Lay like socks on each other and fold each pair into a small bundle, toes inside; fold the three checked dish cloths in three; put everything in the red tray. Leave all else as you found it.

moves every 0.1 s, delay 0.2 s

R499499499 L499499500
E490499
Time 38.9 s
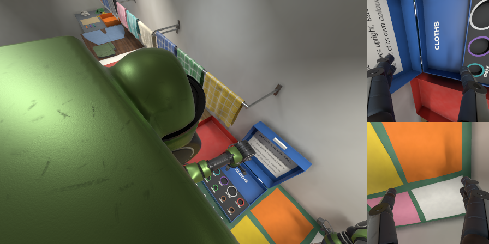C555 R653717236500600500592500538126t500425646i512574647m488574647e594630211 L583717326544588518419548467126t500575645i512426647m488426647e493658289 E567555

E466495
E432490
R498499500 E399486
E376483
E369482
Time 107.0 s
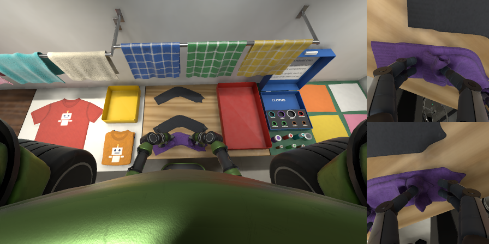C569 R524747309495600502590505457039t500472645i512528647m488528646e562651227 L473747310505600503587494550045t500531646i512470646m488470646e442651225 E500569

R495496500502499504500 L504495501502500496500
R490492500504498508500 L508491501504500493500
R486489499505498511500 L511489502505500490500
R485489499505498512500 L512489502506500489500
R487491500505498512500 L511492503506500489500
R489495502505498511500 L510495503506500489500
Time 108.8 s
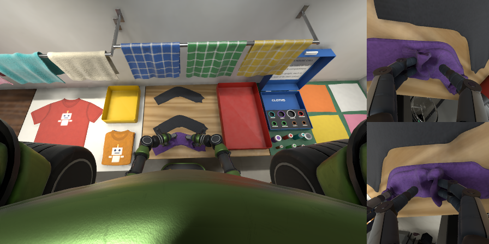C569 R515745311468594513587535464039t500472645i512528647m488528646e560651226 L481745312529594516582466547044t500531646i512470646m488470646e444650223 E500569

hold
hold
L500501500
R500501500
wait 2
L500501499
R500501499
hold
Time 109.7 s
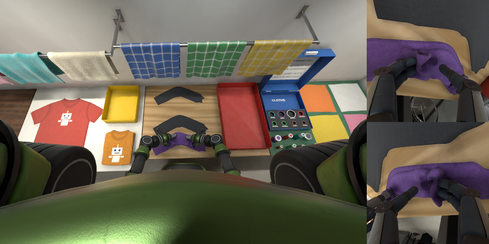C569 R515745311468594513587535464039t500472645i512528647m488528646e560651226 L481745312529594516582466547044t500531646i512470646m488470646e444650224 E500569

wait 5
Lm500499501
L500501500
R500501500 L500502500
R500502500 L500502500
R500503500 L500502500
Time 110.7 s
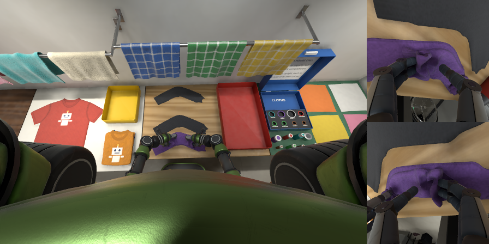C569 R515746311468594513587535464039t500472645i512528647m488528646e560651226 L481746312529594516582466547045t500531646i512470646m488469647e444650224 E500569

R501502499 L498502499
R503501499 L495501497
R506501499 L492500496m500499500
R507501499 L491500495
R507501498 L491500495i500499501
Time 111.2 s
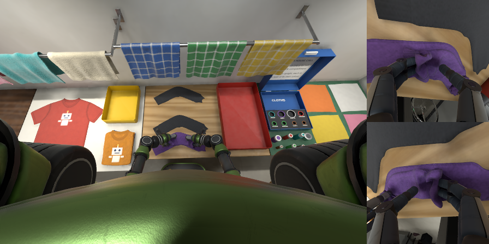C569 R516747310468594513587535464039t500472645i512528646m488528646e560651227 L480746312529594516582466547044t500531646i512470646m488470647e444651224 E500569

R507500498 L491500495
R507500498 L491500495m500500499
R507500499 L491500495
R507501499 L491500495
R507501499 L491501495
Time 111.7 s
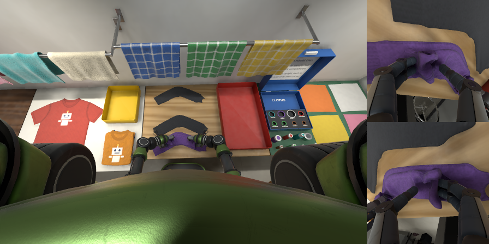C569 R519747310468594513587535464039t500472645i512527646m488528646e559651226 L476746310529594517582466547045t500531646i512469647m488469647e446650222 E500569

R507501499 L491501496
R507500498 L491501495
R507500498 L491501495
R507500498 L491501495
R506501499i500501501 L493500496
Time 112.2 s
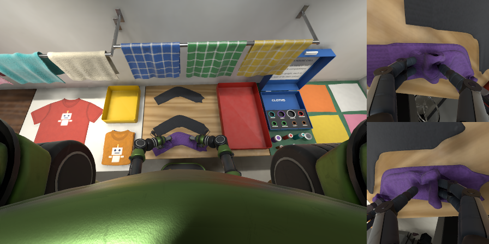C569 R522747310468594513587535464038t500472645i512527646m488527646e557651226 L472747308530594517582466547045t500531646i512469647m488470646e449650221 E500569

Ri500502501m500501501 L496500497i500500499
hold
hold
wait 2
Ri500503500
hold
